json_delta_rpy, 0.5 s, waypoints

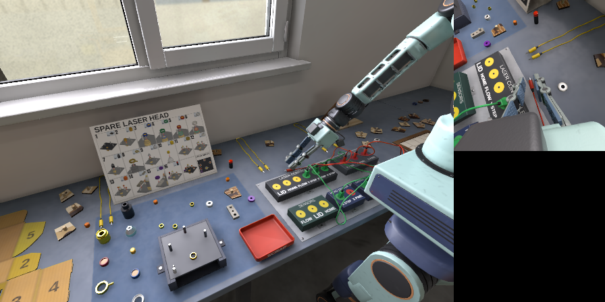R 420 94 45, 19 60 -78, 96 -28 1, 24. Base. Camera -118 592 587, 76 -32 -57, -41 -91 -4

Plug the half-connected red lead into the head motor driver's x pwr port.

{"arm": {"position": {"x": -1.6, "y": -6.0, "z": -17.1}, "rotation": {"roll": 0.0, "pitch": 0.0, "yaw": 0.8}}, "base": {"forward": 0.1, "left": -0.1, "turn_left": 0.0}}
